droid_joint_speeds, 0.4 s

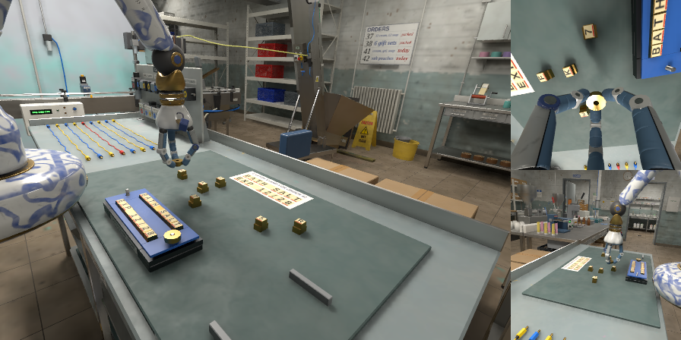R joints 28 23 24 125 -17 32 -131, 448 -40 102, 3 0 -100, -76 65 -2, 23, tips 0 -19 146, 17 9 146, -18 10 146. Torso joints 588. Base. Camera 153 -697 346, 61 71 -35, 76 -64 4

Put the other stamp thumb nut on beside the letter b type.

[0.71, -0.18, 0.39, 0.41, -0.12, -0.17, -1.42, 0.94, 0.000, 0.000, 0.000, 0.000, 0.000, 0.000, 0.000, 0.000, 0.000, 0.000, 0.000, 0.000, 0.000]
